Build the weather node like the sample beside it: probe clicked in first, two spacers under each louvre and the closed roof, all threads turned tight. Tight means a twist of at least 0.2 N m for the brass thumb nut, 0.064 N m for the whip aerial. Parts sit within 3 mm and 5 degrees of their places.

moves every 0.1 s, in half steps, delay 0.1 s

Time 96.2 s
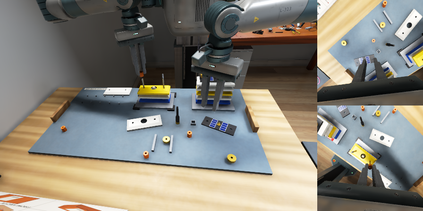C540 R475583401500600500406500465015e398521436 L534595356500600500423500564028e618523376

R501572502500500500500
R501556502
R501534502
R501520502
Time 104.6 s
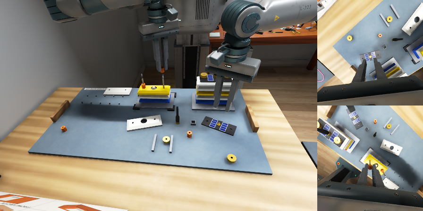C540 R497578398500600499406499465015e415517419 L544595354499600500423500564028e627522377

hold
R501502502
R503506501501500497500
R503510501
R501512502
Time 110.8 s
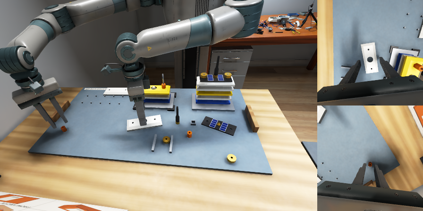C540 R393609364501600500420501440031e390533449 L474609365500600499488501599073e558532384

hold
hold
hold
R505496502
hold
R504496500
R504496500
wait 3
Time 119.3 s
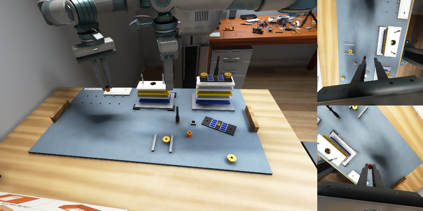C540 R444585387499600499411498455015e388526451 L503582370500600500491500600031e587517376

R631444560501512497500 L566548390498474501500
R626452558502512499500e543472434 L561558403498476501500e535534495
R618464555502512499500e546472432 L552570415498478501500e526536496
R597484545 L539586440
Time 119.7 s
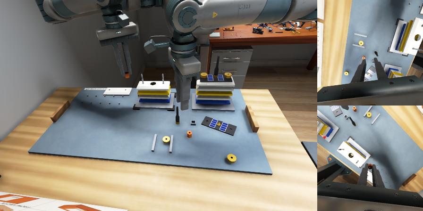C540 R461578395499600499408499460015e393522443 L511589355500600500479499598031e595523375

R574502535502506499500 L524596463498490501500
R545510521502504499500 L514588482
L507570491
L505542496
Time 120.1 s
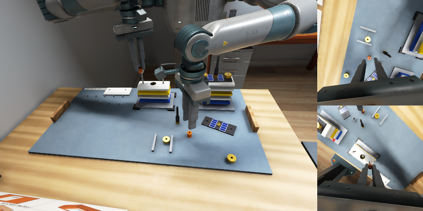C540 R475577401499600500406499465015e399520435 L516605346500600500472500596031e597530375

R504498505
L503504501
hold
hold
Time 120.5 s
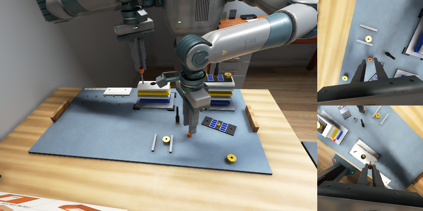C540 R475577401499600500406499465015e399520435 L517609346500600500472500596031e597533375

R503498501
hold
hold
R503500501
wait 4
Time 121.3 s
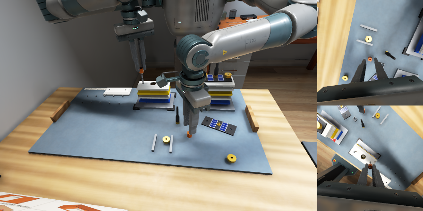C540 R475577401499600500406499465015e399520435 L517609346500600500472500596031e597533375

R501502504499500498500 L503510503499498498500
R501504504 L503524503
R501508504 L503536503
R501508502 L503538501
R503512501 L503530501
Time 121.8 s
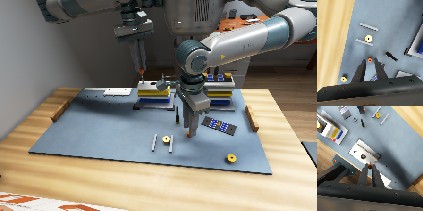C540 R475579401500600500406500465015e399521436 L517613346501600500471501596031e596535375

R503516501 L503522501
R503526501
R503536501
R501546502
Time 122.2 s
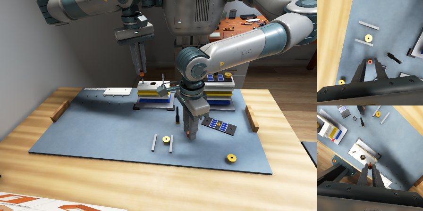C540 R475582401500600500406500465015e398522436 L517616346501600500471501596031e596538375

R503550501
R503544503
R503534503
R503518501
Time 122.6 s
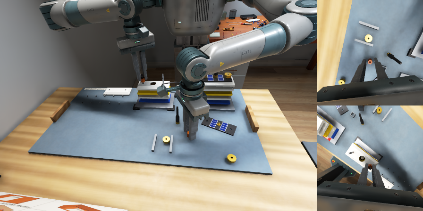C540 R475589401500600500406500465015e398527436 L517616346501600499471501596031e596538375

hold
hold
hold
R503498501500500500513 L501498502500500500478
hold
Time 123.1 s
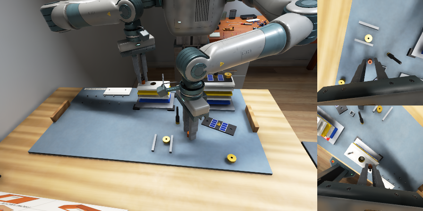C540 R475591401500600500406500465015e398529436 L517616346501600499471501596031e596538375

hold
hold
R501494504 L503496503
R501470504 L503488503501500502500
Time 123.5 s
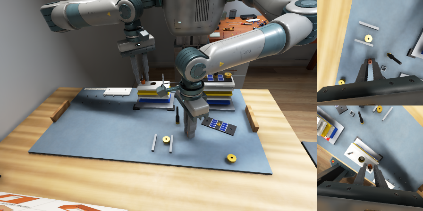C540 R475591401500600500406500465028e398529436 L517616346501600500471501596015e596538375

R500444506500498500540 L503474503
R489434526500482500540 L503452503e503470497
R474446549500464500525 L500432506
R455490571500444500500 L494408522502506499500
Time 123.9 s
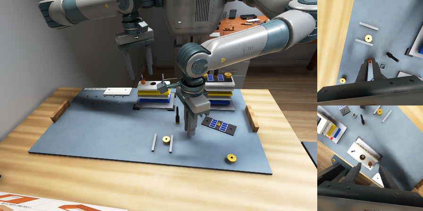C540 R474584403500600500408500461068e398525437 L517612346500600500471500596015e597536375

R442532581500432500500 L485388543502510499500
R428566580500426500500e440534605 L479378556502514499500
R421580572501424502500 L476376565500516500500
R415584562501424502500 L472394582500520500500
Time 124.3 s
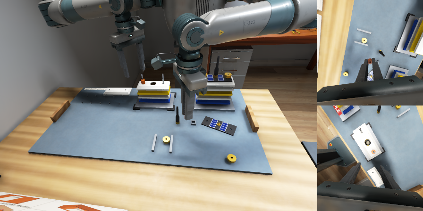C540 R465588414501600499428500431073e390527449 L514596352500600500476500597015e597527375

R411584552501422502500 L467418601500526500500
R407580541500424500500 L460438617502530499500
R407574530500430500500 L457448625502532499500e459468505
R418562521498442501500 L454454628502532499500e449468507
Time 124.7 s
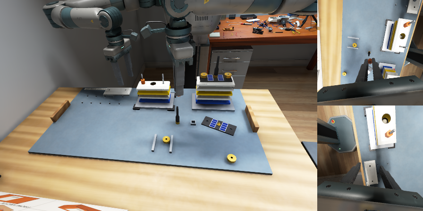C540 R450602422501600500462500408073e381532468 L508582367500600500489500599015e594519375

R436546512498456501500 L454456630502532499500
R462526506499472503500 L458466624503530501500
R482512503 L463478613503528501500
L469496592501524502500
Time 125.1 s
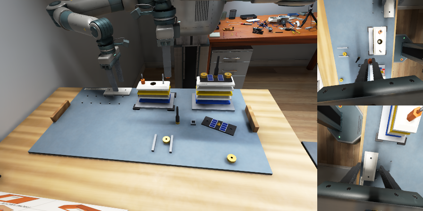C540 R440609424501600500484500401073e378533481 L501576387500600500506500600015e586514376

L478508569500518500500
L486510542
hold
hold
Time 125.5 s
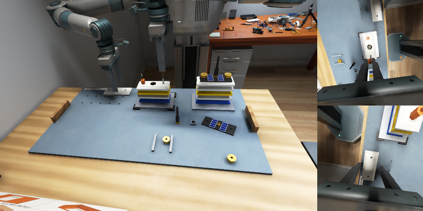C540 R440610424500600500486500401073e378533481 L497577397500600500516500599015e580514377

hold
hold
R503512501 L501504504
R503528501 L501508504
R501542502500502500500 L501512504
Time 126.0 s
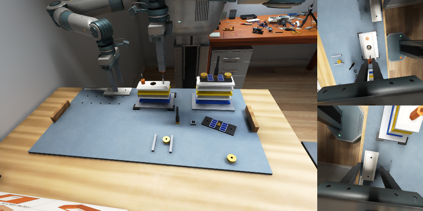C540 R440610424500600500486500401073e378533481 L497577398500600500516500599015e579514377

R501544502 L503514501
R501536504 L503518501
R503524503 L503520503
R503512501 L503528503
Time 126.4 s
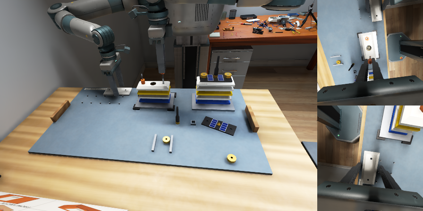C540 R440617424500600500485500401073e378536481 L497580398500600500516500599015e579516377

L503536503
L503546501501500502500
L503550501
L503544501
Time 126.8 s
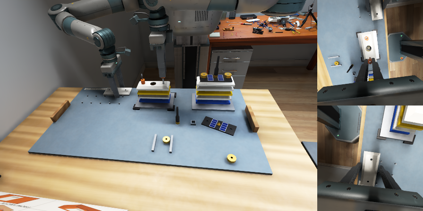C540 R440619424500600500485500401073e379536481 L497584398500600500516500599015e579519377

L503534503
hold
L501510504
hold
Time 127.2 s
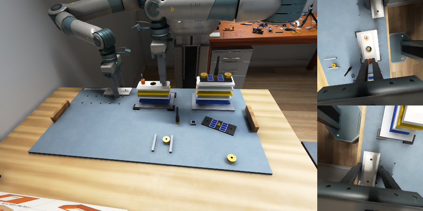C540 R440619424500600500485500401073e379536481 L497591398500600501516500599015e580524377

L503500501
hold
hold
R503498501500500500474 L503500501500500500513
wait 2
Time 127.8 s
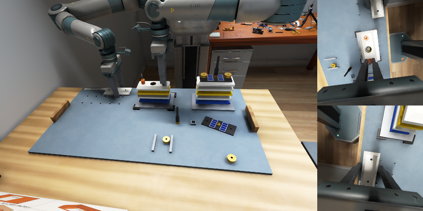C540 R440619424500600500485500401059e379536481 L497592398500600500516500599016e580524377

hold
R503492501 L501484502
R503482501 L501458502e496468501
R504464500 L503430501
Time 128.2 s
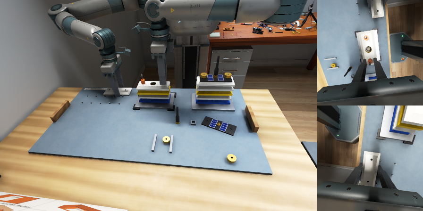C540 R440618424500600500485500401057e379536481 L497591398500600500516500599028e580524377

R508442499e498476494 L503410503
R521420494 L518418491500504500535
R541398484 L545446467500510500500
R557384475 L574478441500518500500
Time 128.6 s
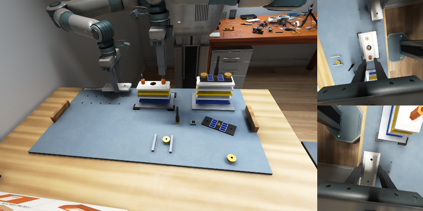C540 R441609424500600500485500401057e378534480 L498579397500600500517500599045e580516377

R569376467 L595500420500522500500
R572374465 L605512411500526500500
R573374467500500500500e531450404 L609516410500526500500
R580388464e543450395 L607518411500526500500
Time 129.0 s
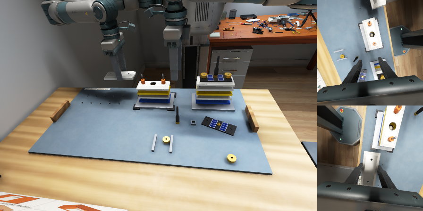C540 R451591418500600500485500401057e381528468 L512578385499600501529500596063e594516375

R591412458e553452384 L606516413498526501500
R607444449 L599530418498524501500
R618470440 L588558429497520499500
R624490438 L576586438499518498500
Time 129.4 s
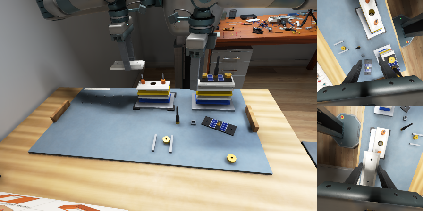C540 R465577411500600500485500401057e389521451 L527582371499600500542500591063e611519375

R621504442 L570602442499516498500
R605514450 L565606447500516500500e554558511
R584520463 L564602449498514501500
R555518476 L556590456498514501500
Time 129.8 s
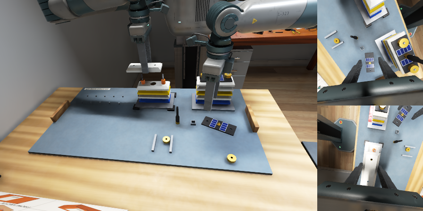C540 R483578402500600500485500401057e403520431 L538598361500600501550499587063e621528376

R530510488 L543570466
L530546478498508501500
R504500500499502498500 L515524490
hold
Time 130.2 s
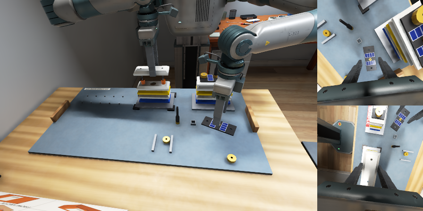C540 R489580399500600500485500401057e408522425 L545609356499600501555500584063e627535378

L502502499499500498500
hold
L501498502
hold
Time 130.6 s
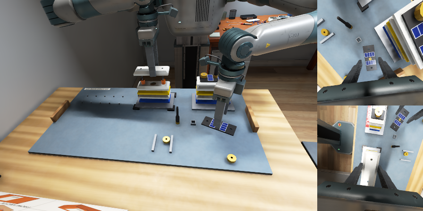C540 R489580399501600500484500401057e408522425 L545610355500600500555500583063e627535378

hold
hold
R500498504
hold
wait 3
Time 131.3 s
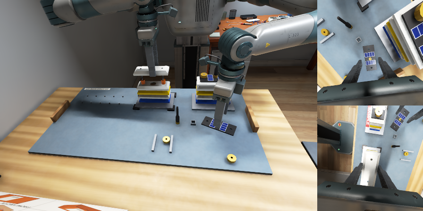C540 R489580399501600500484500401057e408522425 L545610355500600500555500583063e627535378

R500508500501500502500 L501514502
R500516500 L501530502
R500526500 L501544502
R501528502 L501546502
R501528502 L501538502
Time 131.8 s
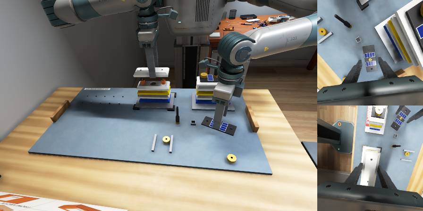C540 R488582399500600500484500401057e408523425 L545612355500600500555500583063e627537378

R501526504 L501524502
R501526502 L500512504
R501528502
R501528502
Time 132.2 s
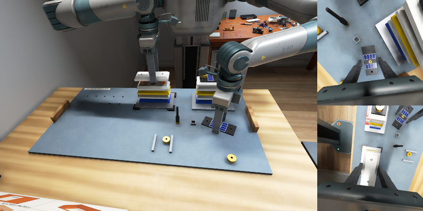C540 R488587399500600500484500401057e408526425 L545619355500600500555500583063e627540379

R501524502 L501500502
hold
R501508502
R501502502
